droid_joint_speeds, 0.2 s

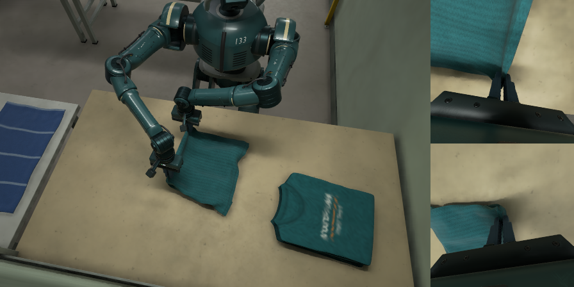R joints 98 23 -110 75 -84 70 56, 572 -118 895, 13 1 -99, -7 -100 -2, 6. L joints 103 -5 -110 93 -78 69 90, 355 -98 893, 2 1 -100, -7 -100 -1, 7. Torso joints 366. Base. Camera 953 138 1934, -47 -9 -88, -21 98 1

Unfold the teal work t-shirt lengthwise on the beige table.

[-0.10, 0.18, -0.09, 0.09, -0.11, -0.12, -0.06, 1.00, -0.17, -0.32, -0.09, -0.32, -0.09, -0.07, 0.04, 1.00, 0.000, 0.000, 0.000, 0.00]
